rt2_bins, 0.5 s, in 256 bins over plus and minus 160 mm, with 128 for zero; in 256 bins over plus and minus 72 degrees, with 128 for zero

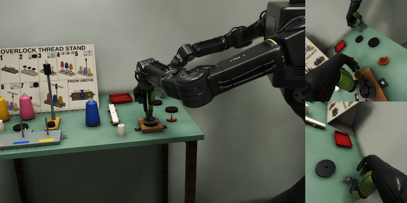R 518 -357 841, 9 -2 -100, 96 -25 9, 15, tips 17 26 106, 17 68 108, 6 43 74, -10 40 66, -21 39 60. L 518 -35 858, -2 0 -100, -35 94 0, 27, tips 18 -26 124, 24 -68 125, 6 -69 125, -10 -40 60, -22 -40 54. Base. Camera 284 1137 1332, 17 -92 -34, -98 -18 -1

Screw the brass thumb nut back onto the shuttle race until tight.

0 128 128 128 128 128 128 215 128 128 128 128 128 128 128 128 128 128 128 128 128 128 128 128 127 128 128 128 204 177 129 127 129 128 129 128 128 128 129 128 127 131 128 128 130 128 128 128
